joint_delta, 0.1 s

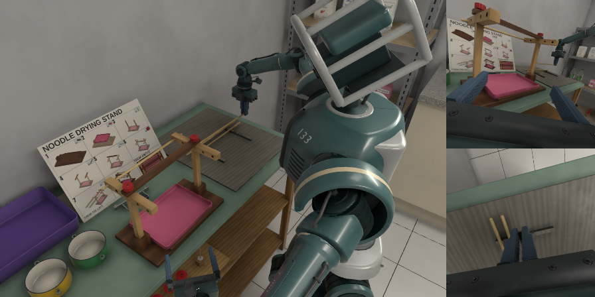R joints 75 84 -104 59 105 -68 91, 326 -673 104, -3 4 -100, -87 49 5, 7. L joints 61 55 -124 93 49 61 3, 387 146 123, 38 -92 12, -92 -39 -3, 110. Torso joints 455. Base. Camera 194 700 932, 13 -79 -60, -99 -16 -1

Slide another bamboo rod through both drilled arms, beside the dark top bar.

R567542553593431351568493 L501501500501500498500500 B500500500
